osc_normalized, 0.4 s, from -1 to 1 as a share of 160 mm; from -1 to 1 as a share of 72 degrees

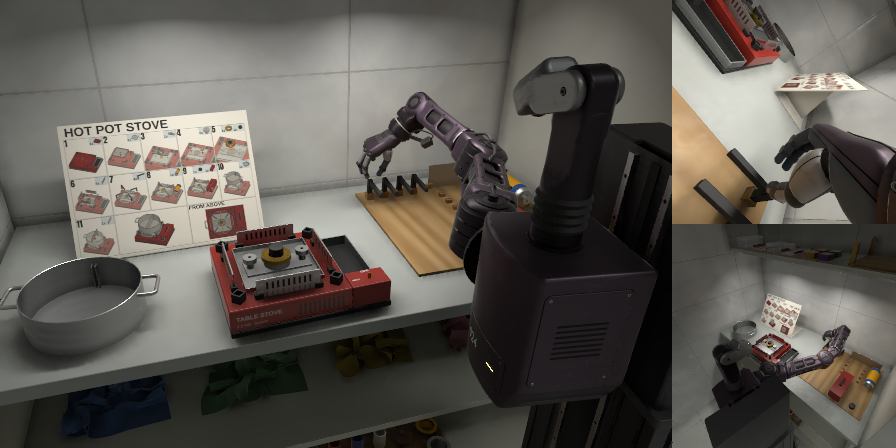R 129 -723 95, 10 -25 -96, 98 17 6, 21, tips 13 23 105, 20 56 105, 6 56 105, -8 34 56, -18 32 50. Base. Camera 407 556 643, -13 -87 -47, -99 14 1

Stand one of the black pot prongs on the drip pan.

[-0.013, -0.015, -0.006, 0.000, 0.000, 0.000, 0.48, 0.000, 0.000, 0.000, 0.000, 0.000, 0.000, 0.000, 0.000, 0.000, 0.000, 0.000, 0.000, 0.000, 0.000, 0.000, 0.000, 0.000, 0.000]
